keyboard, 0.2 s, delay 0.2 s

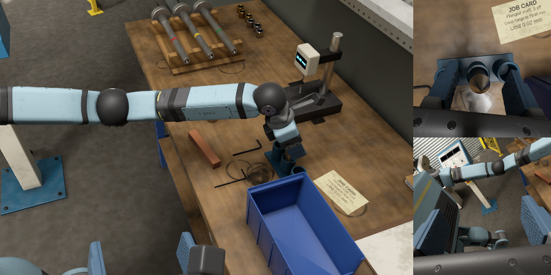R -77 401 216, -35 13 93, 90 31 30, 94. L 217 706 690, 46 89 4, 10 0 -100, 60. Camera 816, -1 70 71, 100 1 0

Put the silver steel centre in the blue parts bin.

L> f4
